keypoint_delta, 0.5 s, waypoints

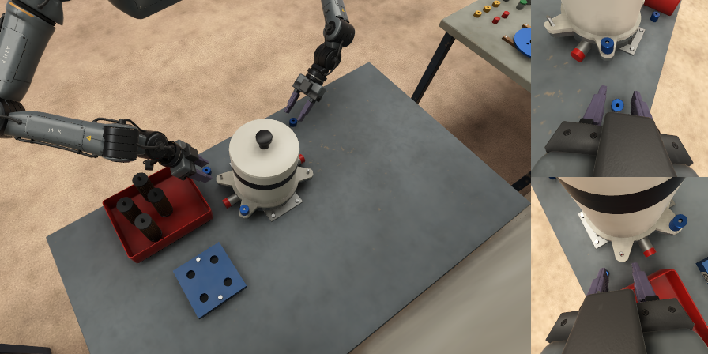R -188 888 506, 49 86 14, 26 0 -96, 45. L 91 930 752, -49 65 -58, -76 -1 65, 45. Base. Camera 994, -1 88 48, 100 1 0

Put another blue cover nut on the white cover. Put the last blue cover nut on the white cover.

R478536543487503508496504501 L511507536506491478514490488 B500500500
